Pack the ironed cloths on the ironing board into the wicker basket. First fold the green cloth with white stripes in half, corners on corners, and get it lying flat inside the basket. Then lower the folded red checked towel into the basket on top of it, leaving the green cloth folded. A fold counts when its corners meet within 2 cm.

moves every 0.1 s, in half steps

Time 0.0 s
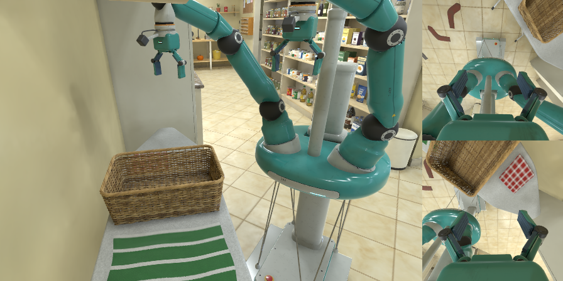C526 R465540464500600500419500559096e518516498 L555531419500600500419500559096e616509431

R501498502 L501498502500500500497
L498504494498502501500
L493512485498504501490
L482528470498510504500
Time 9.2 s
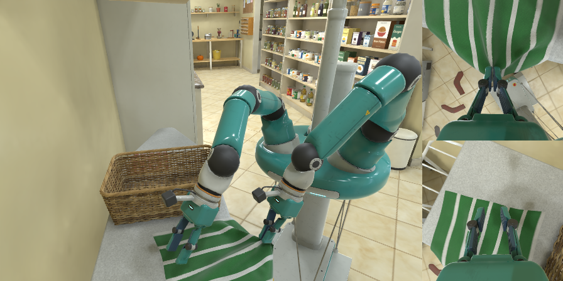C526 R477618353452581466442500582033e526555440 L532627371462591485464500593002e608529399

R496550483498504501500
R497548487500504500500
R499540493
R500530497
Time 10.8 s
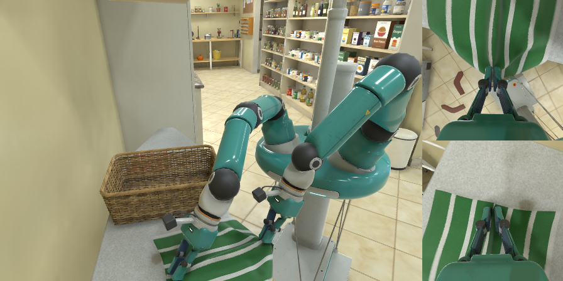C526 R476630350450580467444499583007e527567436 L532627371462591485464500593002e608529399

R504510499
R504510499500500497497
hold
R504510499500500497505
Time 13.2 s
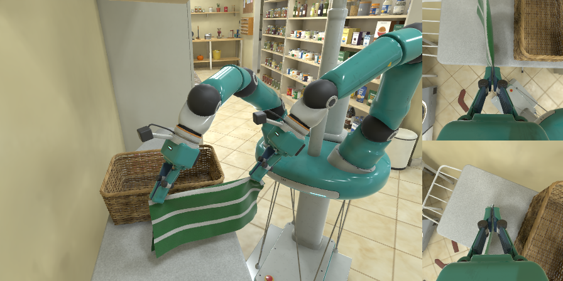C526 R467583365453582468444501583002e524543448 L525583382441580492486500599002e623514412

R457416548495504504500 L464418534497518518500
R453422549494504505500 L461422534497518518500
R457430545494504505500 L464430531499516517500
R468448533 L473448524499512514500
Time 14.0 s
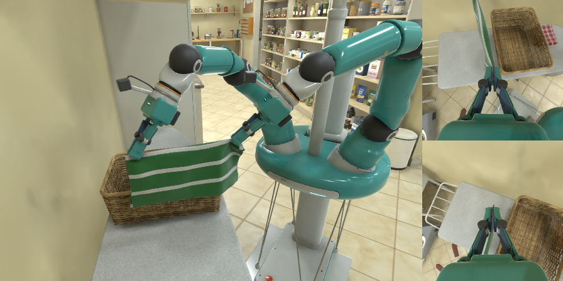C526 R455564377448579466447502585002e521536457 L515564391428570501502500600002e623512415

R501498502
L501498502
hold
hold
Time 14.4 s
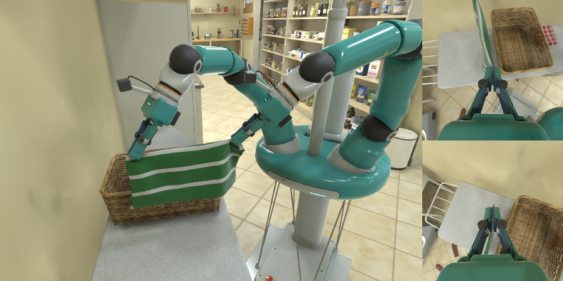C526 R455564377448579466447502585002e521536457 L515564391428570501502500600002e623512415

hold
hold
hold
hold
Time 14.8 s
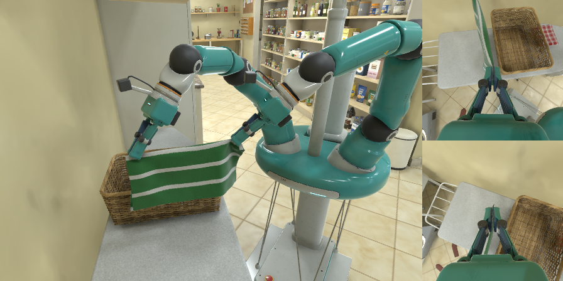C526 R455564377448579466447502585002e521536457 L515564391428570501502500600002e623512415

hold
hold
hold
hold
hold
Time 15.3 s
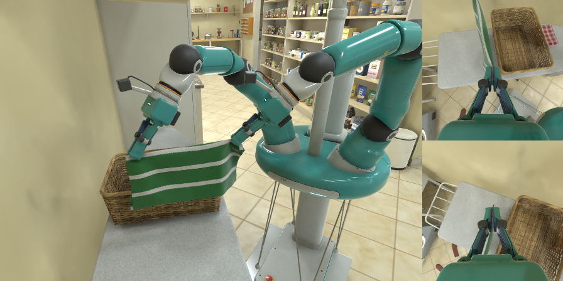C526 R455564377448579466447502585002e521536457 L515564391428570501502500600002e623512415

hold
hold
hold
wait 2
R492494512 L494494511504500499500
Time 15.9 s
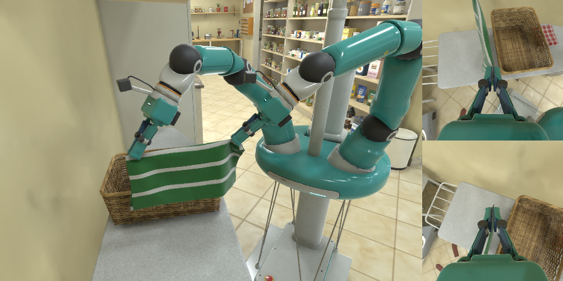C526 R455564377448579466447502585002e521536457 L515564391428570502502499600002e623512415

R481490524500504500500 L483492520510498494500
R466486543500506500500 L468488536516498488500
R453484556500508500500 L455484549524498485500
R447482564500510500500 L448482556530496482500
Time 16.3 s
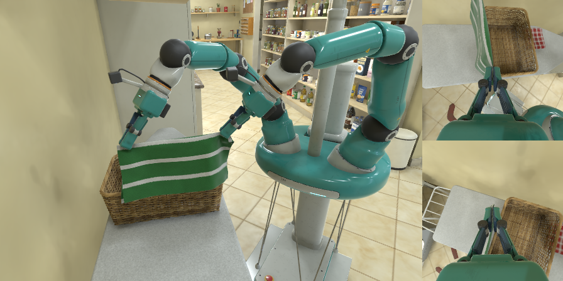C526 R447562387447579469452502587002e518533462 L507562399435576511499484599002e614515416

R444484567503510500500 L446484557532496482500
R447494561503510500500 L451494550532498485500
R455508552503512497500 L456510541532500485500
R463530540503512495500 L464532529531502487500
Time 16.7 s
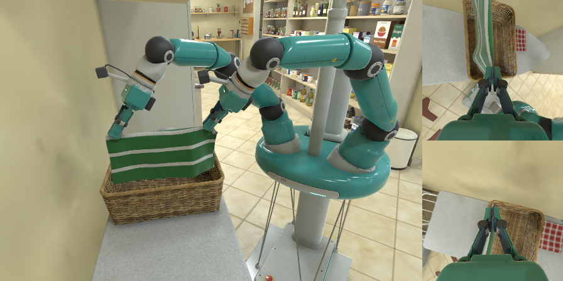C526 R436562400446580474459501591002e513534467 L496563409445579529494462592002e597525417

R470550526505514493500 L472552516528502489500
R481566514506514492500 L483566504518502490500
R491572505505512490500 L492570499505504490500
R497574503504512489500 L497568500496504493500
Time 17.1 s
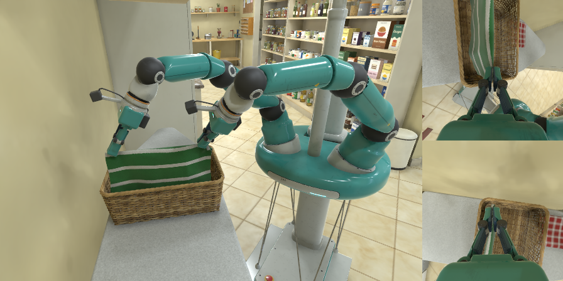C526 R432578402450585483468500595002e509539465 L492578410452579538492453588002e588536414

R498570501502512490500 L500564500492504494500
R500566503502510490500 L501556502493502495500
R498560507502508490500 L501548504
R497556518502506487500 L499540511500500500500
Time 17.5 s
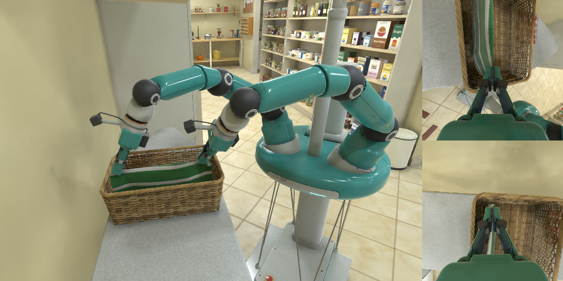C526 R431593403456589488475501597002e506546463 L492591411455582536492456590002e586538413

R495554528504506486500 L497532518503500500500
R493550535503506485500 L496526522507498502500
R493548541503504485500 L494520526510498505500
R493548543504504486500 L493516525511498506500
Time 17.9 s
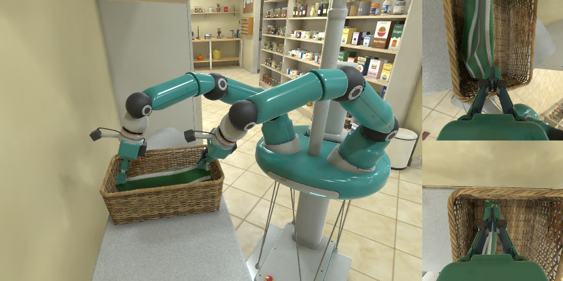C526 R429605411466594492479501598002e502550465 L490597416453579540493451587002e586538413

R492546546505504488500 L493514522512498505500
R491544548505502488500 L490512519514498504500
R491542545502502487500 L487510516515498505500
R492542546502502490500 L488506513515498505500
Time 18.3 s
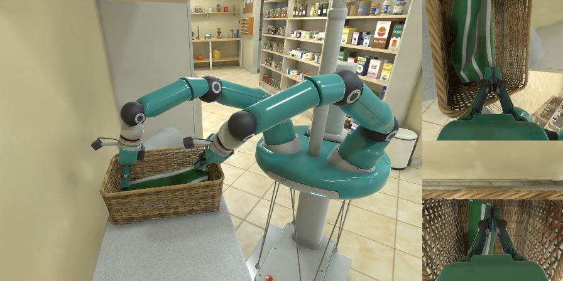C526 R427616421475597495480500598002e498553469 L488600420449572547493442581002e584540413

R493540543502502493500 L488504510515498505500
R493532541500502494500 L485502507514496507500
R495528536500500494500 L485502505512496505500
R495520528 L490500504508498503500
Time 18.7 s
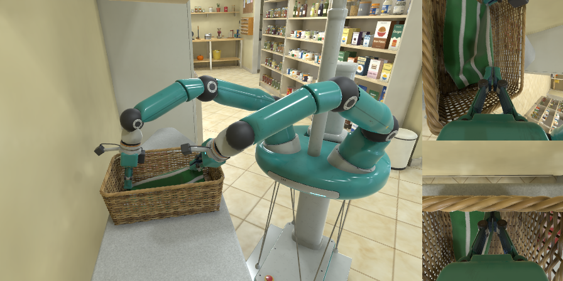C526 R426623429479598496481500598002e495554474 L484602421446566553493434575002e583544411

R497512518502500499500 L494498502
R498504510 L498496501501500502500
hold
hold
hold
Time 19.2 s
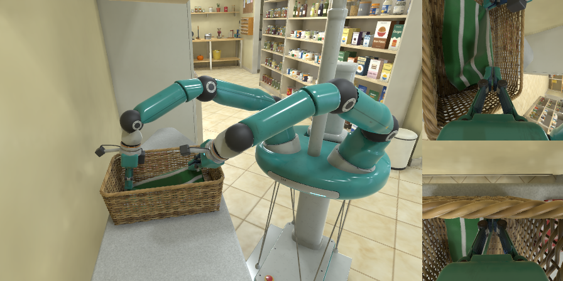C526 R426625431480598496481500598002e494554475 L484602421445564553494433574002e582545411

hold
R500496500500500500510 L503496500
R500496500500500500505
R500498500498500501514
hold
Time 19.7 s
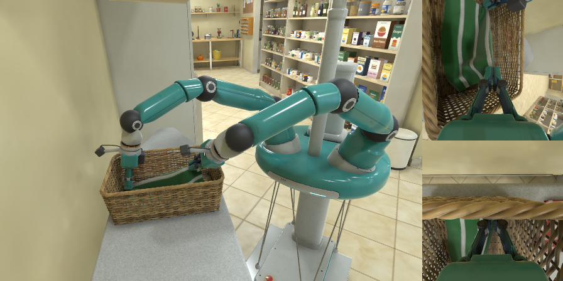C526 R425625431480598496481500598006e494554476 L484602421445564553494433574002e582545411

hold
hold
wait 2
R501494502500500500510
R501488502
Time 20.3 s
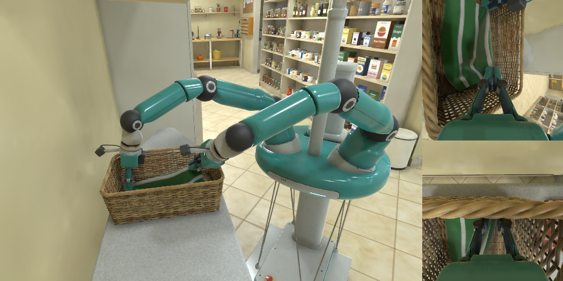C526 R426625431480598496481500598016e494554476 L484602421445565553494433574002e582545411

R504474502500500500512
R507458505
R510448505
R512442505502502499500
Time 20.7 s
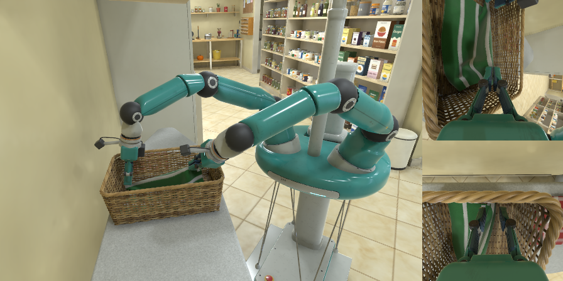C526 R427617431480598496481500598028e496550477 L484602421445565553494433574002e582545411

R524442503503504492504
R540448497503504485500
R557454493502508477505
R569458491504510470500
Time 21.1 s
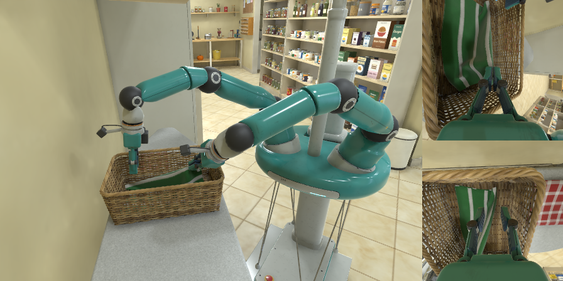C526 R435606431490599498485501599037e498546476 L484602421445565553494433574002e582545411

R575462488504510468505
R577466489504512468500
R577470489504514468500
R577478489504516468500
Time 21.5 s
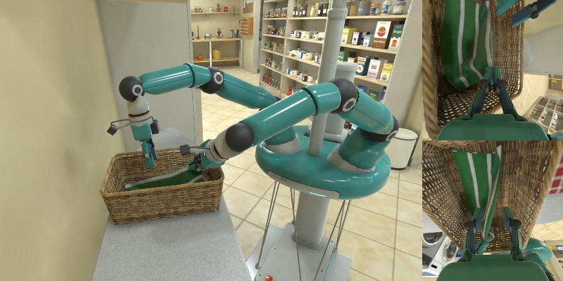C526 R451598428513599500494501600042e500546472 L484602421445565553494433574002e582545411

R573488490502516469500
R569494491499516472500
R556496494499514477503
R539498496500510484500
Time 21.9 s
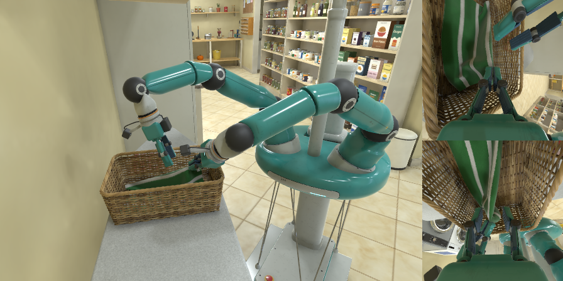C526 R466597426533594498506500600042e501543474 L484602421445565553494433574002e582545411

R521498497499506490500
hold
hold
hold
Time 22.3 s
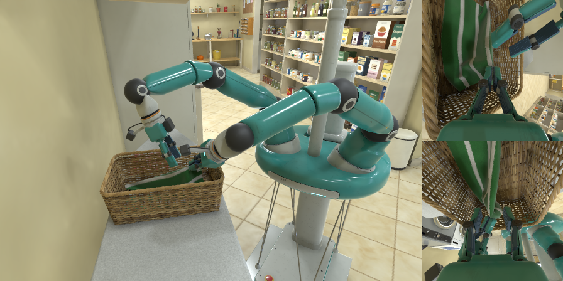C526 R468597425537593497508500600045e501542474 L484602421445565553494433574002e582545411

hold
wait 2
R506504500
R508512501
R514522498
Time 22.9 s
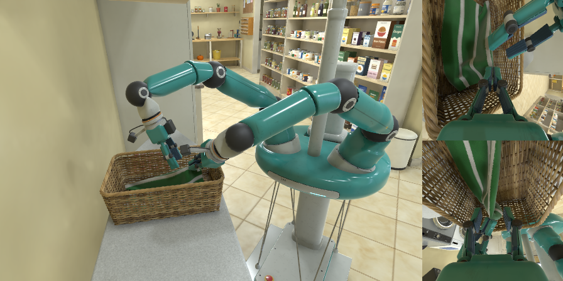C526 R469599425537593497508500600045e502542474 L484602421445565553494433574002e582545411

R516530497500500500495
R519532497
R517530498500500500481
R511518498
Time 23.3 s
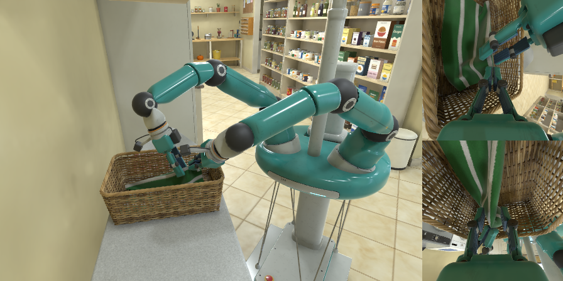C526 R473607424537593497508500600027e502540475 L484602421445565553494433574002e582545411

R506508500
hold
hold
R500498500500500500484
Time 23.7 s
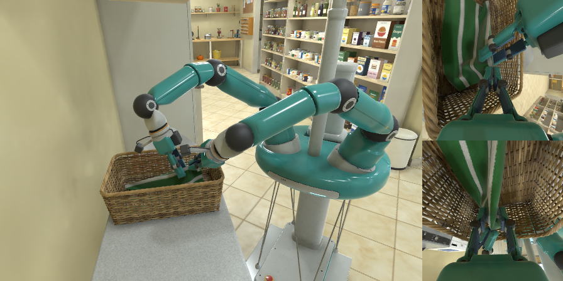C526 R473607424537593497508500600024e502540476 L484602421445565553494433574002e582545411

hold
hold
R501496502500500500497
hold
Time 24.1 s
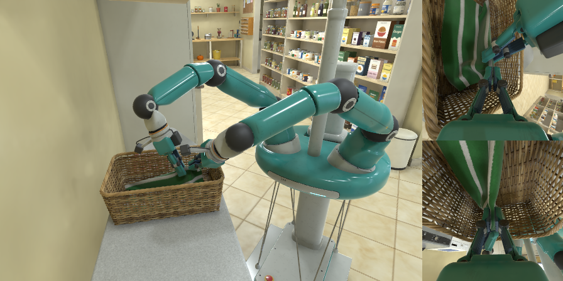C526 R473608424537593497508499600007e502540475 L484602421445565553494433574002e582545411

hold
hold
hold
hold
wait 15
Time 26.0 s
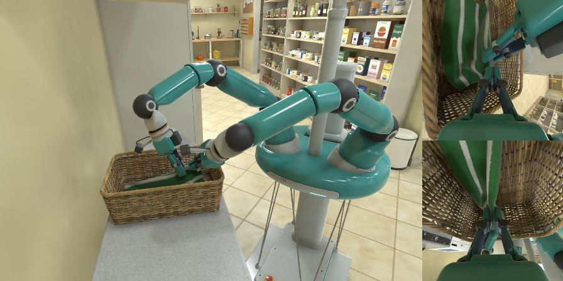C526 R473607424537593497508499600007e502540475 L484602421445565553494433574002e582545411

hold
hold
hold
hold
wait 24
